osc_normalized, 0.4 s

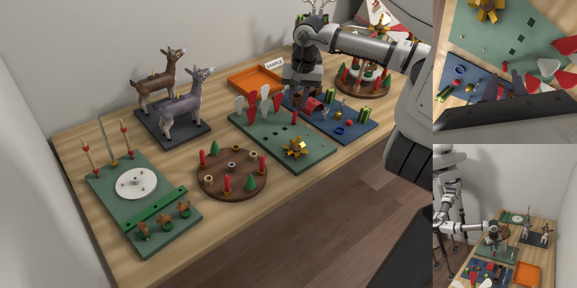R 730 -111 103, 0 0 -100, 51 86 0, 28. Base. Camera 43 370 679, 71 -22 -67, -33 -94 -4

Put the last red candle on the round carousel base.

[0.004, -0.005, -0.055, 0.002, 0.009, 0.000, 0.49, 0.000, 0.000, 0.000]
